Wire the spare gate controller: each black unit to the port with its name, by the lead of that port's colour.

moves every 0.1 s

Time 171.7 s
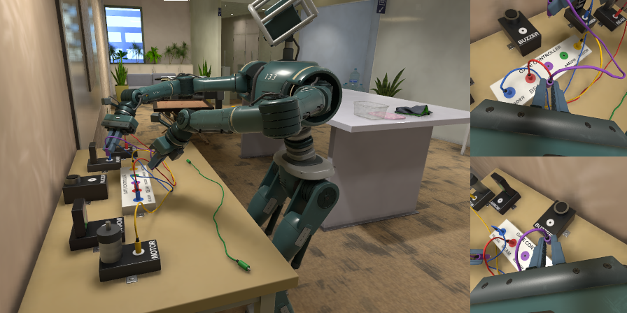C519 R396585502476572435406500535012e448540602 L437591488439573530547503588012e526537423

R494516484499500501500 L485516508505496502500e489511507
R496512489 L488513507502499501500
R497508493 L492509504
R498503496 L496504502
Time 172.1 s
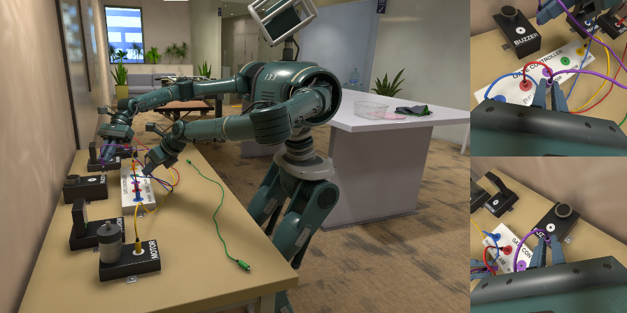C519 R394590497475571434406500535012e449544596 L432597491437571532544500590012e522541426

hold
hold
R500500501
hold
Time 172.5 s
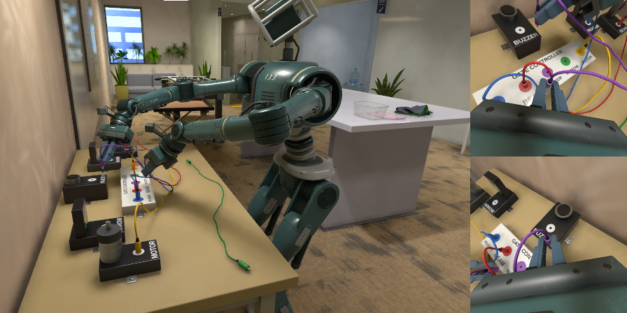C519 R394591497475571434406500535012e449544595 L431597491437571531544500590012e522541426

hold
hold
R497500496 L496500501
R495500491 L491500503500499500500
R492501486 L485500506
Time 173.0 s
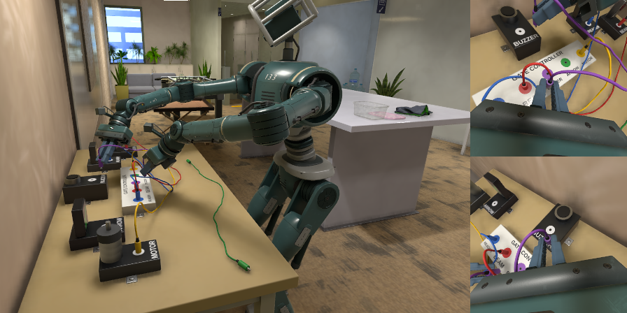C519 R393591495475571434406500535012e449545593 L430597491436571531544500590012e520541427

R491502484 L483502507
R491505485 L484504506
R493507487499501501500 L487506505
R495507491 L491507504
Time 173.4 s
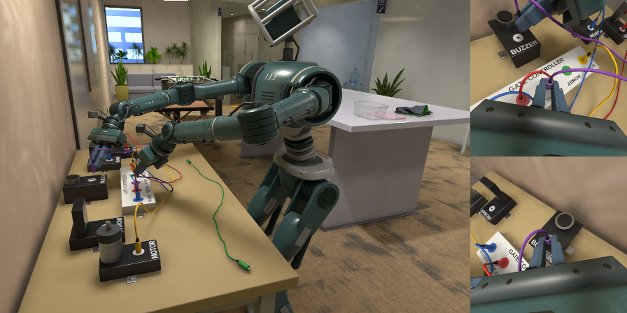C519 R390593489475571434406500535012e451546583 L423599494436571531544500590012e515542431

R497507494 L494507503
R498507496 L497507502
R499507497 L498507502
R499506498 L499507502
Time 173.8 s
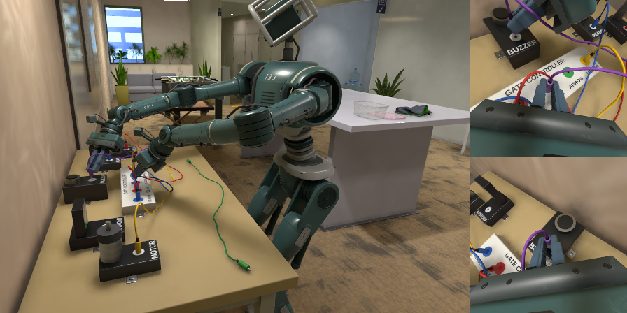C519 R389596487475570434407500536012e452548579 L421602495436571531544500590012e513544433

R500506498 L499506501
R499507500 L499507498499500499500
R498510502501500499500 L499508496
R499513503 L501509496500500498500
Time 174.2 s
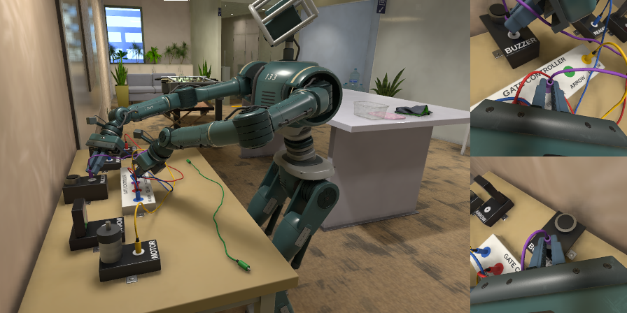C519 R389597487475570433407500536012e453549578 L421604495436571531544500590012e513545434

R501516503503500498500 L503512497
R502519502504500498500 L503515499499499496500
R501522500 L502518500498499495500e496500504
R498525500505500498500 L500521499
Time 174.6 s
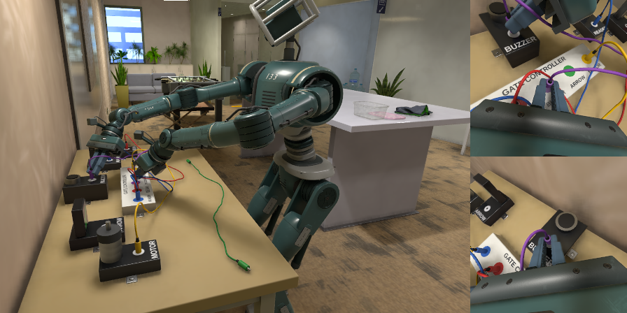C519 R389598487475570433407500536012e453550578 L421604495436571531543500590012e512546434

R496530500505500497500 L499526497498500494500
R496535501506500497500 L500530496
R497539503506500497500 L501534495498499493500
R497537503 L501535495498499492500
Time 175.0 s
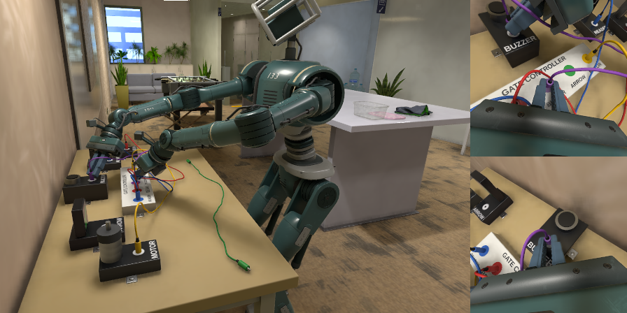C519 R389599487476571434406501535012e455550573 L421605495436570531544500590012e512546434

hold
hold
hold
R497535503 L501532495
R498534503506500497500 L502533494
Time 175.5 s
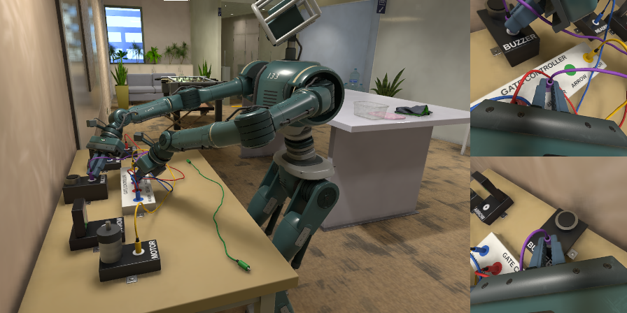C519 R389599487476570433406501535012e454551574 L421606495437571531544499590012e512546435

L502534494
R498532502506500498500 L502532494497499493500
R498523501504501499500 L501522496498500495500
R499513501503501499500 L500510498499500497500
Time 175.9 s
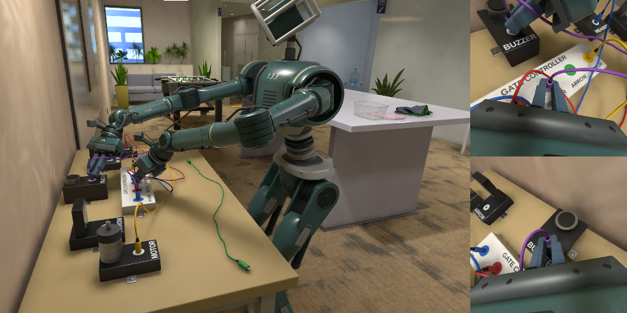C519 R389599487475570433406501535012e454551576 L421606495436571531544500590012e512546434

R500505500502500500500 L500504499499500499500
R500500500501500500500 L499499500499500500500
R501499499 L499498500
hold
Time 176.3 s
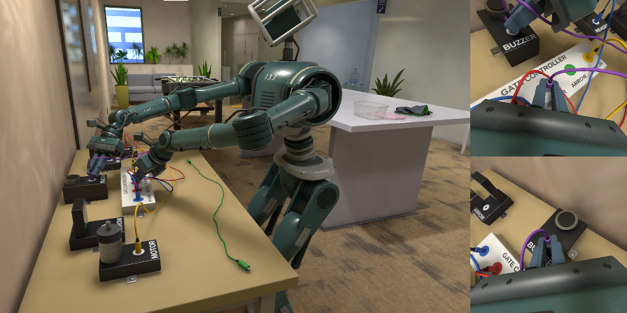C519 R389599487475570433406501535012e453550578 L421606495437571531544500590012e513546434

hold
hold
R501500500500500501516 L500499500501500501515
hold
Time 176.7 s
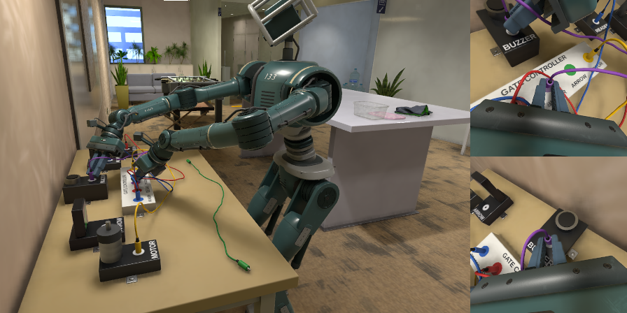C519 R389599486475570433406500535019e453550579 L421605495437571531544500590017e513546434

R501500501500500500500
R500500503 L502500499
R501496506 L505496497
R504490510 L509490495e507489492
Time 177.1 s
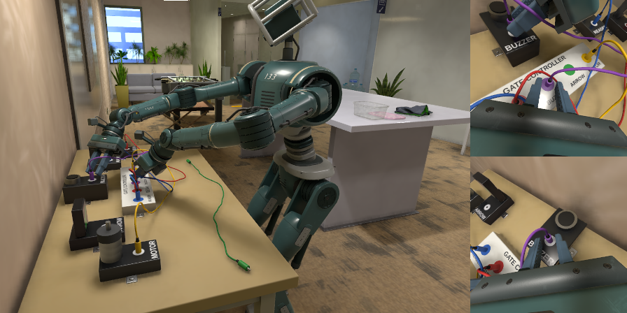C519 R390597488475570433407500536028e452549581 L422604494436571531544500590027e514546433

R507481517501499500500 L516482492499500500500e513485487
R510475525503499500500 L523475489499500499500
R512469531507497500500 L528468485497501496500
R514467534511495500500 L531466483495501493500
